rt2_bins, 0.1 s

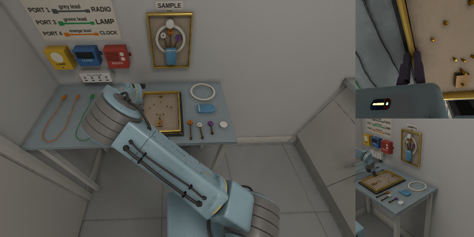R 591 344 33, 38 -1 -93, -1 -100 1, 8. Camera 15 181 671, 62 -3 -78, -5 -100 0

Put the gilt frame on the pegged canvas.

0 128 128 128 128 128 128 255
